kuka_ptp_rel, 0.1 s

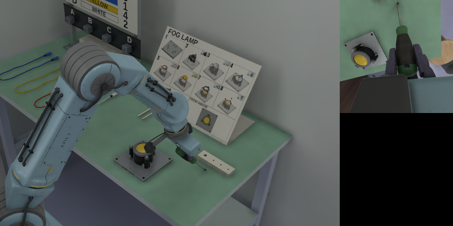R joints 29 24 21 116 -26 29 5, 542 -107 933, 30 -5 -95, -15 -99 1, 31. Torso joints 461. Base. Camera -241 -696 1807, 62 51 -60, 66 -75 5

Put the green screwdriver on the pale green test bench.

PTP_REL {A1 -0.01, A2 1.25, A3 -0.22, A4 0.97, A5 -0.19, A6 1.24, A7 -0.60}
GRIP(21.8)
